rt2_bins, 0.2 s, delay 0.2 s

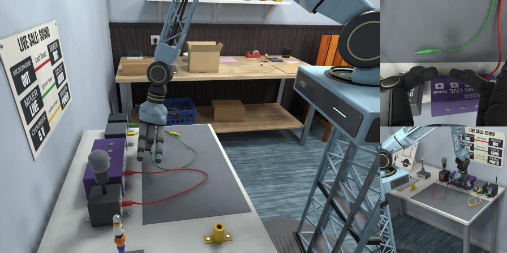R 672 -125 54, 20 18 -96, -19 97 14, 21, tips 0 -23 158, 30 123 159, 0 21 160, -30 125 157. Base. Camera 543 669 572, -4 -88 -48, -100 2 3

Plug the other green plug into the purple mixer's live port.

0 126 137 124 127 148 127 221 128 128 128 128 128 128 128 128 128 128 128 128 128 128 128
